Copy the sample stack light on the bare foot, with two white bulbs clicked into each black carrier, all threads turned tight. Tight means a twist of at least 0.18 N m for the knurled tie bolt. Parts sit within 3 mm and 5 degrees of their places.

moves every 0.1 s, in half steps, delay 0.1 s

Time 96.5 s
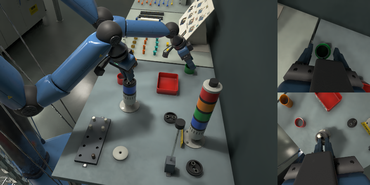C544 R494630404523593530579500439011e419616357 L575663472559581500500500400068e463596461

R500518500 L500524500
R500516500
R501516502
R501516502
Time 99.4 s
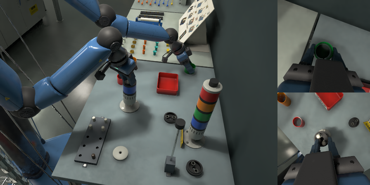C544 R494633404523593530579500439028e417617357 L575668472559581499499500400055e466594462

R515468468498494501500 L469462474
R525486446500490500500 L450454459
R532502427500488500500 L436448449
R538518419500486500500 L430448442
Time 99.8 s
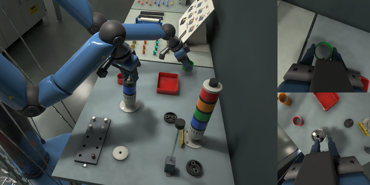C544 R497627398522593530582500443028e421615356 L568660467559581499499500400055e455603458

R538530419500486500500 L427450439
R537538422500488500500 L427450439
R535548429500486500500 L427452439
R528556441498486501500 L427454439
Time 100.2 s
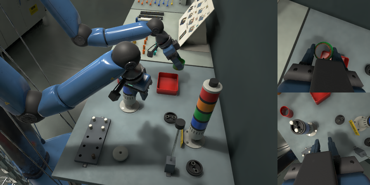C544 R506633380518593533587500451028e425615350 L552648454559581500500500400055e439613453

R519558454498490499500 L427454439
R512554471499492498500 L427454439
R506546486499494498500 L424454438
R503530495499496498500 L424456438
